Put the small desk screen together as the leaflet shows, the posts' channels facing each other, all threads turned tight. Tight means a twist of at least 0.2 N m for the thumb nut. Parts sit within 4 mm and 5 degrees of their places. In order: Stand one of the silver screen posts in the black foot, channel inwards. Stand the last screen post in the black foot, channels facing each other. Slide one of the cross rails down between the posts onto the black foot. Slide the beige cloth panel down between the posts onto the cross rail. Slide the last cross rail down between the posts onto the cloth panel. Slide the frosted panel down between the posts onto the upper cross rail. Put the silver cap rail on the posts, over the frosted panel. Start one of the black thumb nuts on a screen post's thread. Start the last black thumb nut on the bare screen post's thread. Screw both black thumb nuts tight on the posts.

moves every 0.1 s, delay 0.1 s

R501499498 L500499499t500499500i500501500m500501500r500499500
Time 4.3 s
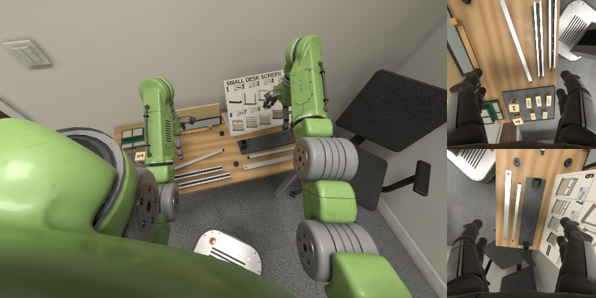C559 R553629369499600500463500593126t518426647i518574647m482574647r482426647e550581293 L451646351501600501504501400126t518574647i518426647m482426647r482574647e455612279

R507499501502498497500t500506500i500494500m500494500r500506500 L496498502501502503500t500494500i500506500m500506500r500494500
R516499506505496492500t500512500i500489500m500489500r500511500 L488495508503506508500t500488500i500512500m500512500r500488500
R528498512508493486500t500511500i500489500m500489500r500511500 L478491517506511514500t500489500i500512500m500512500r500488500
R540495518510490481500t500509499i500489499m500489499r500511499 L470486526509515519500t500491500i500511500m500511500r500489500
R550488524513487475500t500506500i500489500m500489500r500511500 L464478534511518525500t500494500i500511500m500511500r500489500
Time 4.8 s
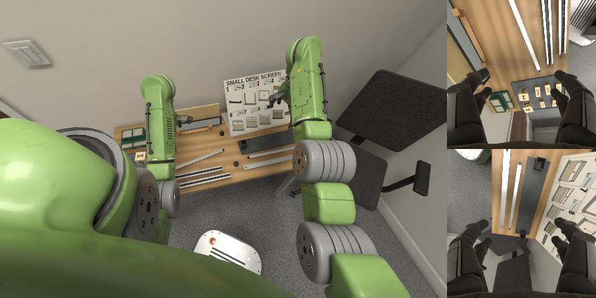C559 R565628375518598511453498588107t518439647i518561647m482561647r482439647e550584293 L441643360483598510488508401105t518561647i518440647m482440647r482560647e455613283

R557480528515484470500t500505500i500489500m500489500r500511500 L459467543512521530500t500495500i500511500m500511500r500489500
R558471529516483468500t500506500i500488500m500488500r500512500e502511497 L457456547513521533500t500495500i500511500m500511500r500489500e502505518
R556462529516484467500t500507500i500489500m500489500r500511500e502503495 L458447548514520535500t500493500i500511500m500511500r500489500e501504516
R552454527516484466500t500508500i500489500m500489500r500511500e503500494 L461439546515518536500t500492500i500511500m500511500r500489500e500505515
R547449524514484466500t500508500i500488500m500488500r500512500 L464432543515516536500t500491500i500512500m500512500r500488500
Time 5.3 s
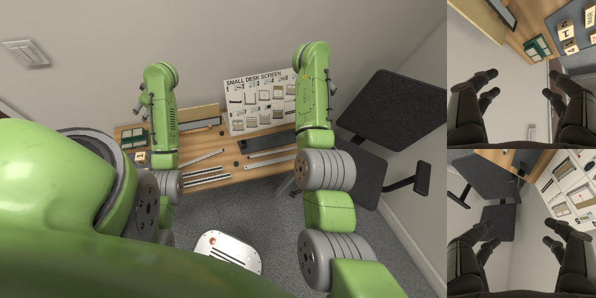C559 R596609392559567545431512571080t518449647i518544647m482544647r482456647e552587288 L417617386442568545447510416079t518551647i518456647m482456647r482544647e455615292

R541444520513484466500t500508500i500488500m500488500r500512500 L467427538514514536500t500491500i500512500m500512500r500488500
R535442516513485465500t500509500i500488500m500488500r500512500 L470423532513512537500t500491500i500512500m500512500r500488500
R529441511512486465500t500509500i500489500m500489500r500511500 L479421527512511538500t500492500i500511500m500511500r500489500
R524441507510487465500t500511500i500495500m500495500r500505500 L490420524512511538500t500490500i500506500m500506500r500495500e496499509
R519443502509488465500t500512500i500496500m500496500r500504500 L503422520512511538500t500488500i500504500m500504500r500496500
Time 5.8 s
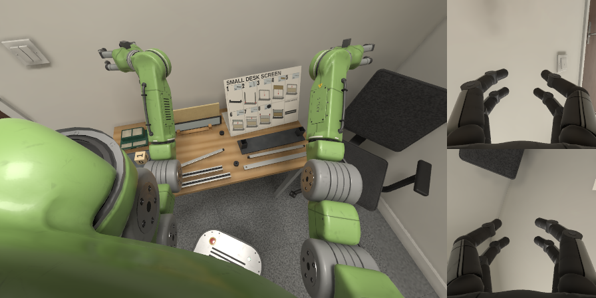C559 R614577401568513572431545557050t518463647i518528647m482528647r482471647e558594284 L404575405428509569430484430050t518538647i518472647m482472647r482528647e453615300

R514446497508488465500t500505500 L514423516511510539500t500495499
R509449493507488465500t500506499i500487497m500487497r500513497 L524427513510510539500t500493498i500513497m500513497r500487497
R506454489506488465500t500503500i500499500m500499500r500501500 L532432509510510540500t500497500i500501500m500501500r500499500
R503463486505490468500t500505499i500494499m500494499r500506499 L535445504509509536500t500495499i500506498m500506498r500494498
R501473485503493473500t500502500i500505501m500505501r500495501e512496488 L534459500507507530500t500498501i500494501m500494501r500505501
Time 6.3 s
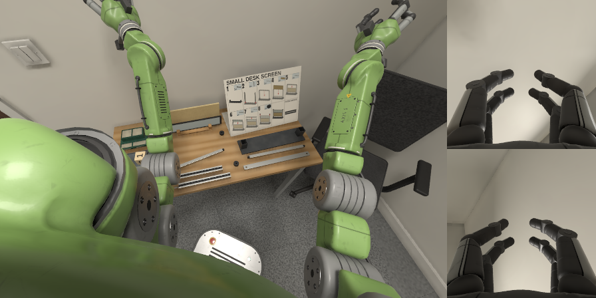C559 R618550398545468583459576551035t518472646i518523646m482523646r482477646e565597277 L417536412455453576442450435034t518528646i518478646m482478646r482523646e452614304

R500477484502494476500 L532466499506506527500
R500479480503495475500 L536470498507506529500
R498484475501494471500e512480482 L546472496508506534500e498499502
R497489472499493467500 L554476494508507538500
R499498470497493465500 L559486493506507540500
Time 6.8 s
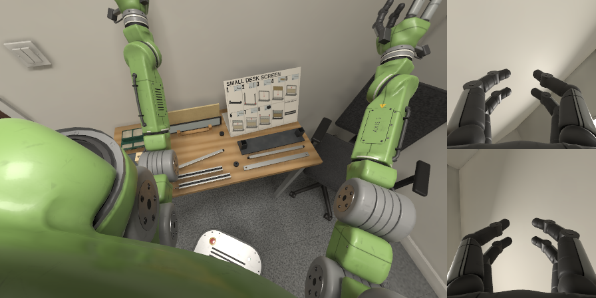C559 R616542388514451586497587549037t518473646i518526646m482526646r482474646e570588267 L441522411499429570471433432037t518526647i518474647m482474647r482526647e450612306

R502506467496494466500 L558497490507507540500
R504512464494494466500 L556509490507507540500
R506519460493495466500 L553519489506507540500
R509527457492496467500 L550529488506507540500
R514532453491497467500 L545539487506508539500
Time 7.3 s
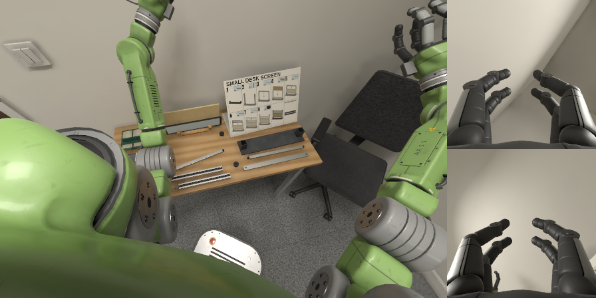C559 R617551368478465591547578541037t518473646i518526646m482526646r482474647e578589256 L473528406556442559513436424037t518526647i518473647m482473647r482526647e448612309

R519537450489498468500 L539547486505508539500
R523542445487499468500 L532555486504509540500
R527546440485499469500 L524562485504509540500
R532549434483500470500 L515567484504510540500
R535550428482501471500 L506571484503510539500
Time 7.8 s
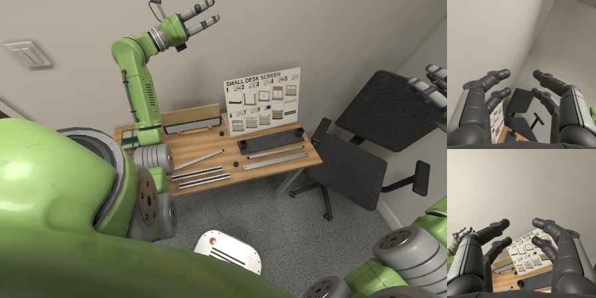C559 R629575337468506595585547525037t518473646i518526646m482526646r482474647e583591243 L489561398590491544538464415037t518526647i518473647m482473647r482526647e446612310

R537552421480501472500 L497573483502511539500
R538552414478502473500e519538477 L489573481502512539500e502476489
R537548412478503476500e516538489 L482567482502512536500e503474488
R535546410478504478500 L479558482501511532500e501488496
R527533425482504483500 L479545486500509526500
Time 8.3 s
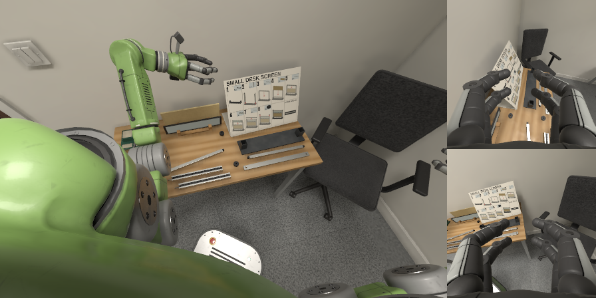C558 R649605289488554583599508510037t518473646i518526646m482526647r482474647e587602230 L482602388581553526533496406037t518526647i518473647m482473647r482526647e446606307

R517522446486503488500 L481534490499507519500
R510514465490502493500 L486521494499505512500
R504505485 L494509498
hold
L500499499500500501500
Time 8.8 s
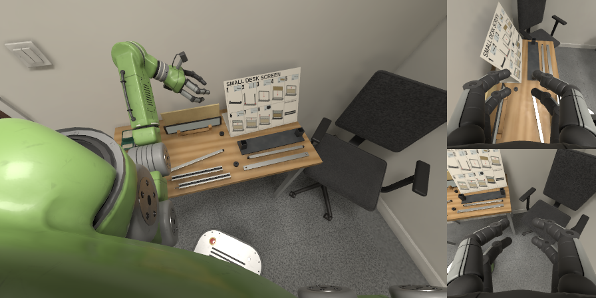C559 R653610276494564577600500507037t518473646i518526647m482526647r482474647e587602225 L477610386574564521527500404037t518526647i518473647m482473647r482526647e446606306

R500500499
hold
hold
hold
R499498499 L499499499
hold
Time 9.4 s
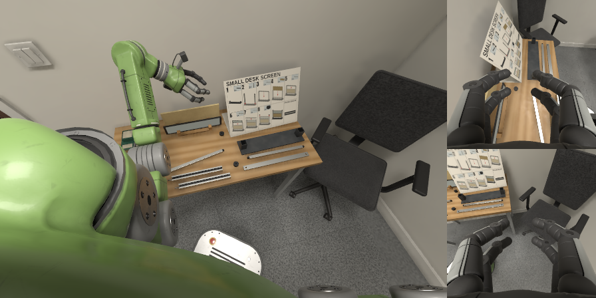C558 R653610276494564577600500507037t518473646i518526647m482526647r482474647e587601226 L477610386573565521527500404037t518526647i518473647m482473647r482526647e446605306

R499499498
hold
R499499499
hold
B503497507
